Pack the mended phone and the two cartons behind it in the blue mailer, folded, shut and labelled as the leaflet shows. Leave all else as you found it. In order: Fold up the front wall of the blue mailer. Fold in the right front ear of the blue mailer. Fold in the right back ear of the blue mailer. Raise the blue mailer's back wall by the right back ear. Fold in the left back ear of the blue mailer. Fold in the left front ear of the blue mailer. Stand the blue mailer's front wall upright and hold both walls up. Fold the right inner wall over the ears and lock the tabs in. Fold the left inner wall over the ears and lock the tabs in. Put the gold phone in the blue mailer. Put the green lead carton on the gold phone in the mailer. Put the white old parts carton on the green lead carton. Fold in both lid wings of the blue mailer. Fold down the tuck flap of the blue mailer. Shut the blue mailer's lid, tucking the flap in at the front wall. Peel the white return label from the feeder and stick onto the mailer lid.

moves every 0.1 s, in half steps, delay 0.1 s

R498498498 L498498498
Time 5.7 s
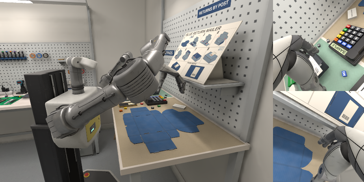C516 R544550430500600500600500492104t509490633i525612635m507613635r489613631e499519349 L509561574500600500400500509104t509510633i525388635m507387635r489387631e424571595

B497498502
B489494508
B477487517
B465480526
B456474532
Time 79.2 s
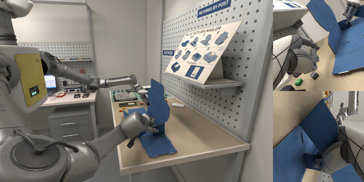C516 R524596408575559531466494594000t517543633i518556636m507549567r489547560e453547296 L521600496528585456452552570000t527414602i531381631m505457571r489459563e412562533

Rt503527487 L461512459
Rt503527487 L445508468502490500500
Rt503527487 L437504468502476502500e415512543
Rt503527487 L433502460503466504500e410502548
Rt503527487 L439498449501464504500e423508532
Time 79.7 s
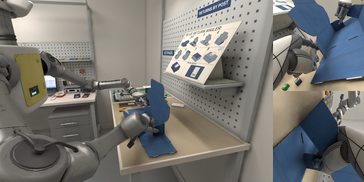C516 R524596408575559531466494594000t517543633i518556636m507549567r489547560e453547296 L508602488533587463442550564000t527414602i530381631m505457571r489459563e394566542

Rt503527487 L449498439500464502500e435546492
Rt503527487 L461496428500466502500e446594443
Rt503527487 L474496422502464502500e459622398
Rt503527487 L491498424502460502500e478622370
Rt503527487 L506502425502458502500i503498500
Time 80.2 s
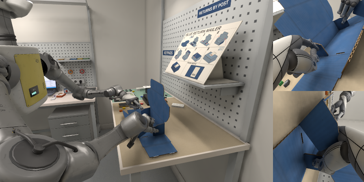C516 R524596408575559531466494594000t517543633i518555636m507549567r489547560e453546296 L499601472541588476423548542000t527414602i525387633m505457571r489459563e381587526

Rt503528487 L520508425503460504500i507495499
Rt503528487 L532508435505464505500i505495498
Rt503528487 L542508453505472505500i503497498
Rt503528487 L537500472505482505500i502496498
Rt503528487 L515470493505494507500
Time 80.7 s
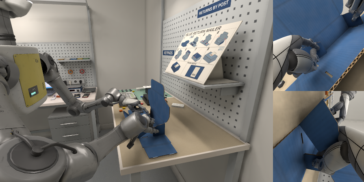C516 R524596408575559531466494594000t517543633i518555636m507549567r489547560e453547296 L507602458543590489413544520000t527414602i533381631m505457571r489459563e387601496

Rt503528487 L488442511504506509500
Rt503528487 L475428519504512511500
Rt503528487 L475438519502512512500i499500500
Rt503528487 L486462511i498502501
Rt503528487 Li498502501
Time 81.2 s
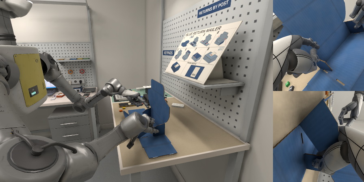C516 R524596408575559531466494594000t517543633i518555636m507549567r489547560e453547296 L502588461535593489411537526000t527414602i532380630m505457571r489459563e394595506

Rt503528487
Rt503528487
Rt503528487
Rt503528487
Rt503528487 L501502504
Rt503528487
Rt503528487
Rt503528487
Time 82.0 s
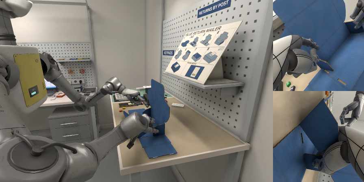C516 R524596408575559531466494594000t517543633i518555636m507549567r489547560e453547296 L502588462535593489411537527000t527414602i531381631m505457571r489459563e394594506

Rt503528487
Rt503528487
Rt503528487 L481498516500504502500
Rt503528487 L452496538503512505500
Rt503528487 L426494559504518509500
Rt503528487 L414494570504520509500
Rt503528487 L408494573504522511500
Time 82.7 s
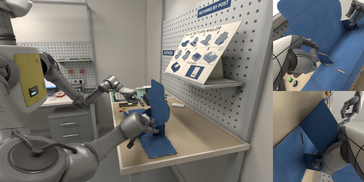C516 R524596408575559531466494594000t517543633i518555636m507549567r489547560e453547296 L491587470530595488412532535000t527414602i531381631m505457571r489459563e384591520

Rt503528487 L408494571504522511500
Rt503528487 L410504561502520508500
Rt503528487 L413520546498514502500
Rt503528487 L423542521495504495500e387512498
Rt503528487 L434562495491494485500
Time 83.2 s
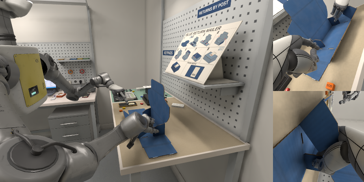C516 R524596408575559531466494594000t517543633i518555636m507549567r489547560e453547296 L468589485524596486417528549000t527414602i531381631m505457571r489459563e359584535

Rt503528487 L455570470491490484500
Rt503528487 L475566456493492487500
Rt503528487 L504546456496496493500
Rt503528487 L528526466
Rt503528487 L542500486
